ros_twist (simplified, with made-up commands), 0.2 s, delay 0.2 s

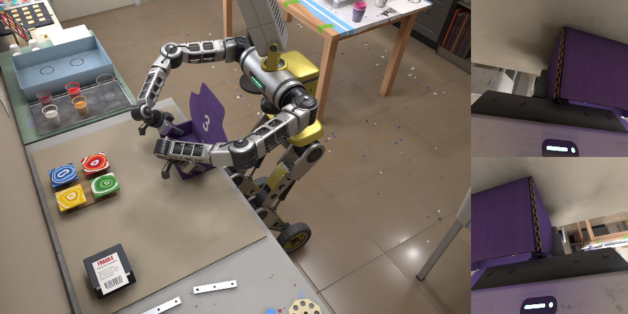R 400 -117 44, -67 1 -74, -2 -100 0, 9. L 405 102 36, -63 0 -78, 0 -100 0, 11. Base. Camera 784 1088 1196, -33 -61 -72, -88 47 0

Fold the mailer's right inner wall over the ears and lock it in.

right_twist: {linear: {x: 0.000, y: 0.000, z: 0.000}, angular: {x: 0.00, y: 0.00, z: 0.00}}
right_gripper: {position: 0.000}
left_twist: {linear: {x: 0.000, y: 0.000, z: 0.000}, angular: {x: -0.02, y: 0.02, z: 0.00}}
left_gripper: {position: 0.026}
cmd_vel: {linear: {x: 0.000, y: 0.000}, angular: {z: 0.00}}
